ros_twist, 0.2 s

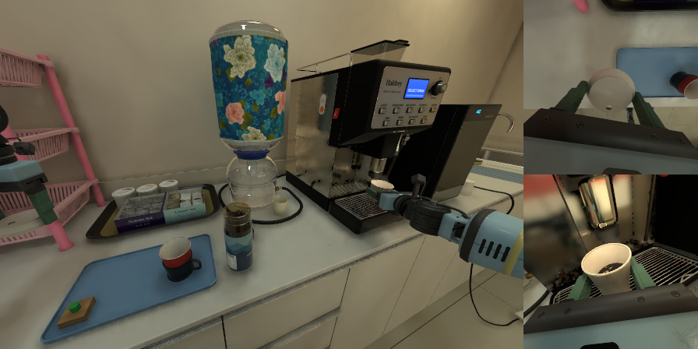R 637 -621 129, 94 -31 -14, -31 -95 0, 60. L 645 359 209, 0 0 -100, -17 -99 0, 81. Base. Head -17 22. Camera 208 -28 433, 89 -27 -38, -30 -96 0

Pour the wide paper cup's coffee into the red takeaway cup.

right_twist: {linear: {x: -0.078, y: 0.192, z: 0.053}, angular: {x: 0.00, y: 0.01, z: 0.16}}
right_gripper: {position: 0.057}
left_twist: {linear: {x: 0.000, y: 0.000, z: 0.000}, angular: {x: 0.00, y: 0.00, z: 0.00}}
left_gripper: {position: 0.079}
cmd_vel: {linear: {x: 0.000, y: 0.000}, angular: {z: 0.00}}
head: {pan: 0.00, tilt: 0.00}
